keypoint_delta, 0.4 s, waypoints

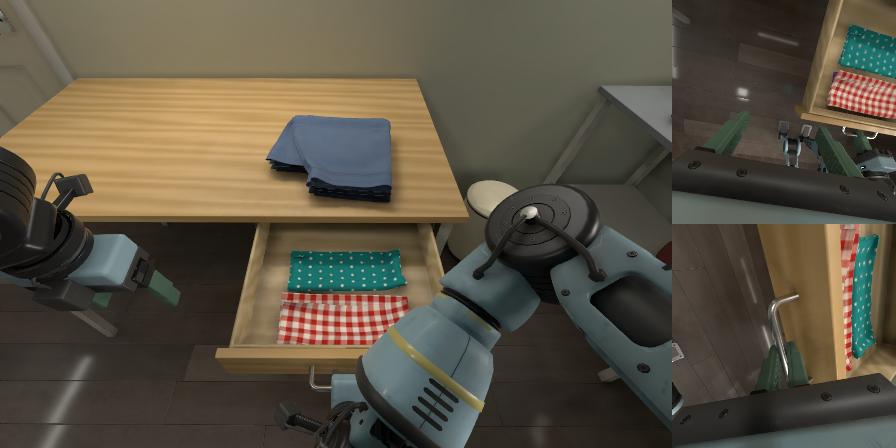R 18 574 133, 0 82 57, 1 -57 82, 10. L -268 369 195, 7 99 13, 100 -6 -2, 88. Base. Head 0 49. Camera 1280, 0 75 66, 100 0 0

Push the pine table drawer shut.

R502499653499495508499506492
